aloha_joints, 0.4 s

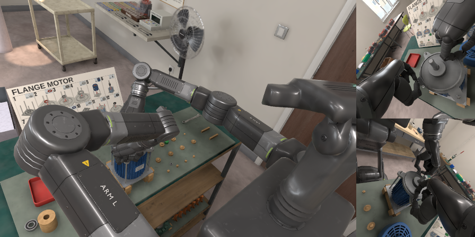R joints 87 8 -78 37 120 -100 -96, 533 -45 1044, -5 6 -100, -63 77 8, 0, tips 17 35 106, 22 55 108, 7 46 63, -10 43 56, -22 42 51. L joints 114 12 -113 109 81 -93 137, 431 54 1044, 1 0 -100, -72 -69 0, 0, tips 19 -35 106, 19 -55 108, 6 -45 63, -10 -43 56, -22 -42 51. Torso joints 349. Base. Camera -4 337 1664, 52 -59 -62, -64 -75 17
[1.990, 0.208, -1.972, 1.894, 1.409, -1.629, 2.395, 0.00, 0.019, -0.035, 0.106, 0.019, -0.055, 0.108, 0.006, -0.045, 0.063, -0.010, -0.043, 0.056, -0.022, -0.042, 0.051, 1.519, 0.146, -1.361, 0.640, 2.094, -1.751, -1.678, 0.00, 0.017, 0.035, 0.106, 0.022, 0.055, 0.108, 0.007, 0.046, 0.063, -0.010, 0.043, 0.056, -0.022, 0.042, 0.051, 0.349, 0.000, 0.000, 0.000]

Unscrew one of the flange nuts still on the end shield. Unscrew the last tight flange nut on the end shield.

[2.024, 0.375, -2.023, 2.096, 1.113, -1.343, 1.981, 0.06, 0.018, -0.030, 0.107, 0.022, -0.059, 0.108, 0.006, -0.045, 0.063, -0.011, -0.042, 0.056, -0.022, -0.042, 0.051, 1.481, 0.439, -1.377, 1.175, 2.006, -1.262, -0.995, 0.06, 0.017, 0.031, 0.106, 0.021, 0.060, 0.108, 0.007, 0.046, 0.063, -0.011, 0.043, 0.056, -0.022, 0.042, 0.051, 0.349, 0.000, 0.000, 0.000]
